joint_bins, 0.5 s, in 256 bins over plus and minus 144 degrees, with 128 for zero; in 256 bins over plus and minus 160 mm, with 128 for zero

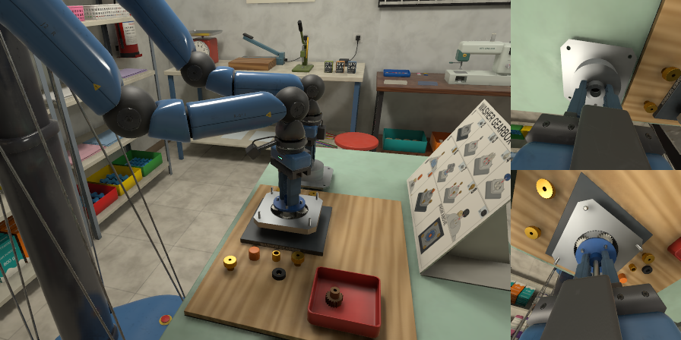R joints -22 25 68 0 -94 -13, 549 -23 935, 0 0 -100, 58 -81 0, 23. L joints 4 28 59 0 -86 -16, 597 248 905, 0 0 -100, -22 -98 0, 34. Torso joints 825. Base. Camera 577 -752 1367, -13 89 -44, 99 13 -3

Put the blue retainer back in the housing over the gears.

128 128 128 128 128 128 108 128 128 128 128 128 128 64 128 128 128 128
